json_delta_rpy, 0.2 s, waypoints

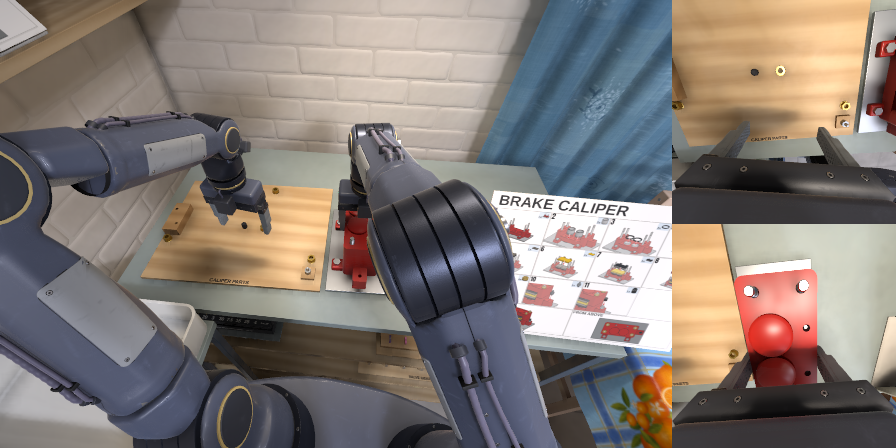R 483 43 934, 1 0 -100, 12 -99 0, 82. L 421 301 952, 0 -1 -100, -5 -100 1, 96. Base. Head 12 50. Camera 49 17 1461, 62 13 -77, 20 -98 0

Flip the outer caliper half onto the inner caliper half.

{"right": {"position": {"x": -0.1, "y": 0.0, "z": 3.2}, "rotation": {"roll": 0.0, "pitch": -0.4, "yaw": 0.0}, "grip": 0.88}, "left": {"position": {"x": -0.5, "y": -0.1, "z": 0.3}}}
